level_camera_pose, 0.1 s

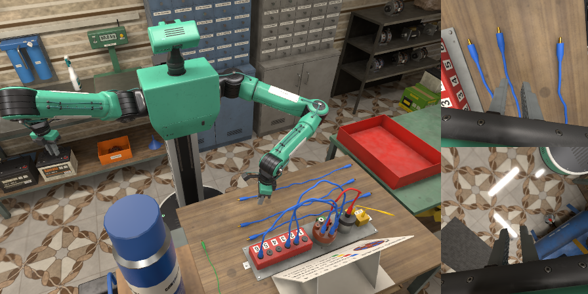R -817 888 1029, 0 100 0, 99 -1 -16, 17. L 137 992 806, -15 99 0, 5 1 100, 21. Base. Camera 1128, -2 65 76, 100 3 0
R296722507500600500599499484017 L534748451485599500505501600021 B500500500

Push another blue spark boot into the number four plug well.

L533751461462593497495501600021
